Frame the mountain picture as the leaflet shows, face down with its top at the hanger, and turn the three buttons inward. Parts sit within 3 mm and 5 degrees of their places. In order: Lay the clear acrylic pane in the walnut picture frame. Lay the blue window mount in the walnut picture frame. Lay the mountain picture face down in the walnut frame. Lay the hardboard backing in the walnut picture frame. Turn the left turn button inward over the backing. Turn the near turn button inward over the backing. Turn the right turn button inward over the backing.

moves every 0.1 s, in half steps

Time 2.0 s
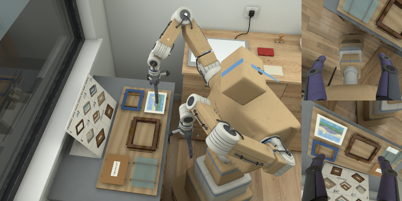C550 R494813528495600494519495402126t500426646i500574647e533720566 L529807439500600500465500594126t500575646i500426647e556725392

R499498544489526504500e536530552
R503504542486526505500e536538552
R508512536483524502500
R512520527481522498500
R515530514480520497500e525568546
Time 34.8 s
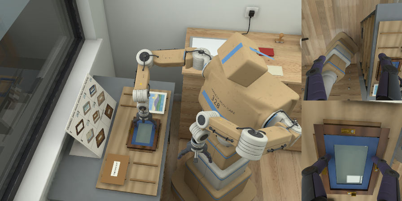C550 R480871508501600504599499486100t500440647i500558647e485772549 L541816422500600500401500515126t500575646i500426647e582730389

R503492500t500488501i500514501
R503484500t500487499i500518498
R502474501t500484496i500522495
R505456506t500480493i500525493
R511448518499500502500t500494498i500506498
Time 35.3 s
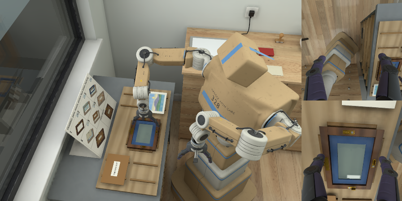C550 R480866508501600504599499486126t500425646i500577646e485769551 L541816422500600500401500515126t500575646i500426647e582730389

R518458546t500500501i500498501e510472553
R526478572
R532494587498502499500t500502501i500497501
R534502591
R536506592497500500500t500501500
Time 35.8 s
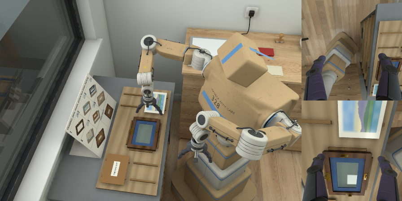C550 R487861529501600502599500485126t500425646i500574647e491766571 L541816422500600500401500515126t500575646i500426647e582730389

R536506592
R535506589
R535506589500502500500
R533506585499502502500
R528504576
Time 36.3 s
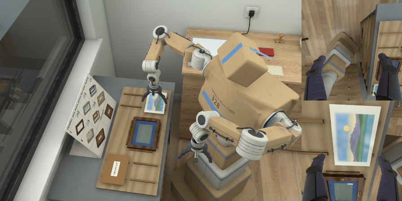C550 R495864553500600500599500484126t500426646i500574647e509769595 L541816422500600500401500515126t500575646i500426647e582730389

R522502557500500500500
R514500535
R508498516500500500500
hold
hold
hold
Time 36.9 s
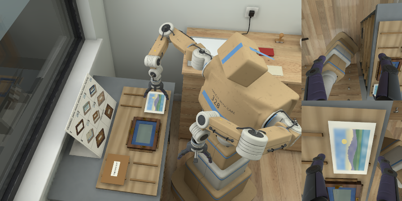C550 R497864560500600500599500484126t500426646i500574647e518769602 L541816422500600500401500515126t500575646i500426647e582730389

R502514501
R500532500
R500538500
R502536501
R503528500
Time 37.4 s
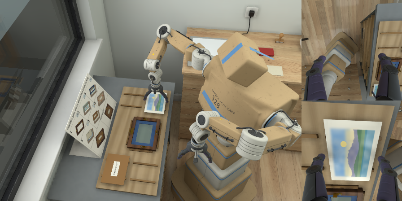C550 R497871560500600500599500484126t500426646i500574647e515770600 L541816422500600500401500515126t500575646i500426647e582730389

R503516500
R504506498
hold
hold
hold
Rt500505500i500495500
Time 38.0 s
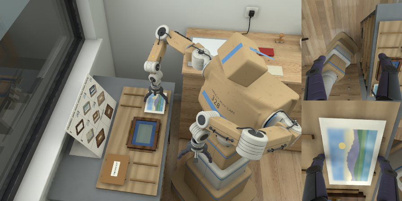C550 R497875560500600500599500484126t500425646i500574647e514770599 L541816422500600500401500515126t500575646i500426647e582730389

hold
Ri500496500
Rt500503501i500495502
Rt500512504i500480505
Rt500522505i500465505
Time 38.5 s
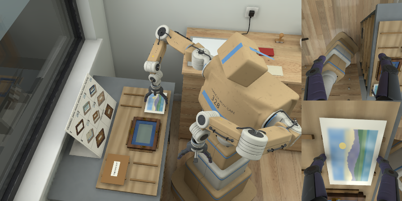C550 R497875560500600500599500484123t500430647i500569647e514770599 L541816422500600500401500515126t500575646i500426647e582730389

Rt500525504i500461504
Rt500525504
hold
Ri500461503
hold
R503488500 L501500498504498501500
R502472501 L496502495510496503500
R502448491497498498500 L492506491519494504500
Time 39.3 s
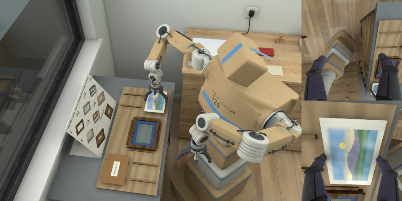C550 R497873560500600500599500484120t500431647i500568648e515770600 L540817422500600503401499514126t500575646i500426647e583731387

R502428477492498497500 L486512489525490506500
R504422455487496498500 L482514487531488508500
R504430431478492496500 L482514487534488508500
R505440414472488494500 L484516485534488508500
R505450404469488492500 L481516486534488508500
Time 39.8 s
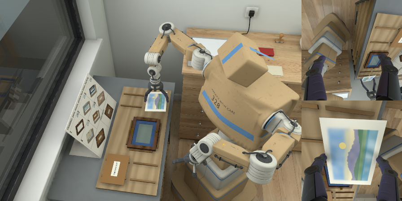C550 R498854543504598482600494492120t500431647i500568648e517768602 L535821419491594533401490501126t500575646i500426647e589742373

R506460399466488492500 L481516486534488508500
R505466396466488492500 L482516487534488508500
R507468398466486492500 L484516488532488507500
R505468396465488494500 L482516487532486507500
R505470396463488492500 L482516487534486508500
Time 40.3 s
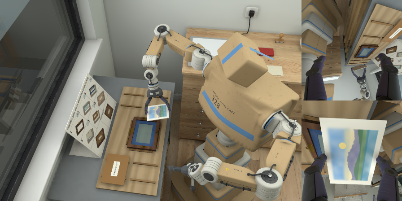C550 R499845516515588455599487506120t500431647i500568648e510767596 L529826416480579558402486485126t500575646i500426647e596756363

R505472394463488492500 L482516487534486508500
R505472394465488494500e459500462 L482516487534488508500
R505474394465488494500e455500454 L481518488534488508500
R504476395465488494500 L481518488533488510500
R506478392463488492500 L482518487534486508500
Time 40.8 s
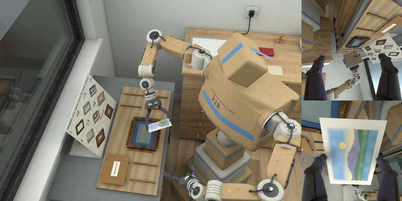C550 R500839487527569433596484523120t500431647i500568648e500768585 L522830413468556576406486470126t500575646i500426647e601771359

R508480393463488492500 L484516488534486508500
R506482392462488494500 L483518490534486508500
R505484394462488494500 L483518490534486508500
R505488394463488492500 L483516490534488508500
R506490392465488494500 L482516491534488508500
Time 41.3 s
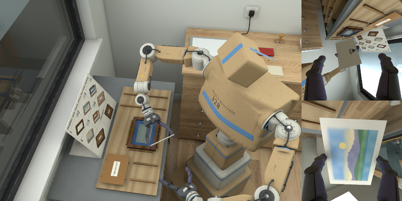C550 R502834458541542419591487539120t500431647i500568648e490776567 L517835410455529585411491456126t500575646i500426647e604787361

R506490392465490494500e481552406 L482518491534486508500
R506490392463490492500e490556400 L483518492531486508500
R506492392463490492500 L483516492530488507500
R505494394465490494500 L486512495525490506500
R505494394466490495500 L492508497519492504500
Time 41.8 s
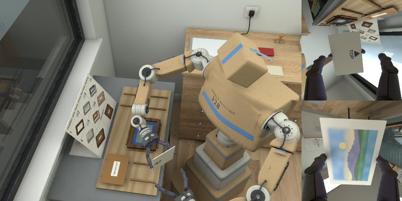C550 R503832430553512416585495553120t500431647i500568648e489791540 L512839408446503584416499446126t500575646i500426647e601801370

R506494412471492496500 L498504499510494503500
R507494438478496496500 L502500501504498501500
R505496466488500499500
R504498488496502499500
hold
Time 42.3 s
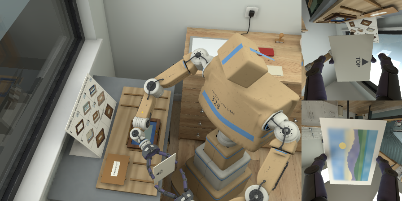C550 R504831418556500417583500556120t500431647i500568648e496800523 L511839408445500583417500445126t500575646i500426647e600804372

hold
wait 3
R502496504 L502494504
hold
hold
hold
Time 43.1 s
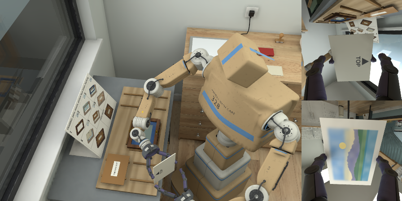C550 R504831418556500417583500556120t500431647i500568648e496800523 L511839408445500583417500445126t500575646i500426647e601804372

B500500498
B500500493
B500500485
R502498504 B500500477
B500500468
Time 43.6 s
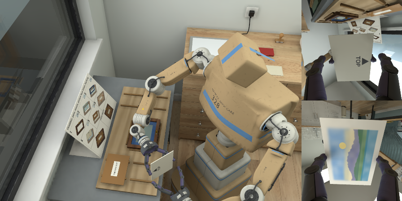C550 R501831423551500414586500551120t500431647i500568648e497800527 L507839413449500586414500449126t500575646i500426647e596804372

B499500460
B499500454
B500501447
B500501440
B500500435
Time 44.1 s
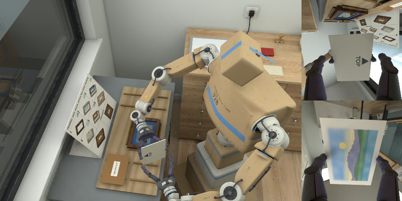C550 R491831443534500406594500534120t500431647i500568648e507800545 L495839432467500594406500467126t500575646i500426647e576804374

B500500429
B499501424
B499501421
B500501418
B500501416
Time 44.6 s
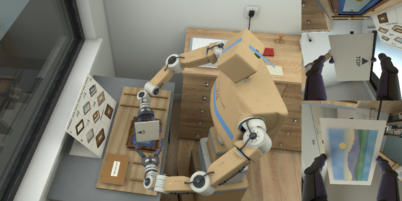C550 R484831473508500400600500508120t500431647i500568648e528800569 L485839461492500600400500492126t500575646i500426647e546804386

B499500416
B499500415
B500501414
B500501417
B499500421
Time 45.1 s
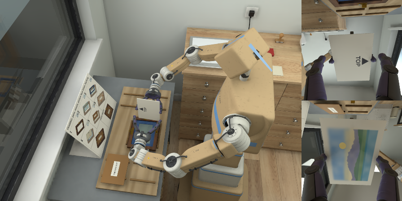C550 R487831513475500403597500475120t500431647i500568648e557800587 L484839501526500597403500526126t500575646i500426647e519803407

B499500421
B500501425
B500501430
B499501435
B499501441
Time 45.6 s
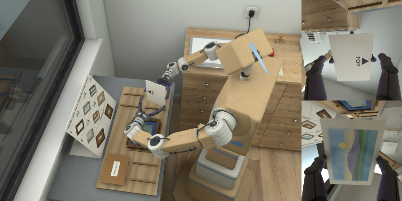C550 R499831541450500413587500450120t500431647i500568648e587800595 L493839530550500587413500550126t500575646i500426647e501804432

B500500449
B500500455
B500500462
B500500471
B500500479
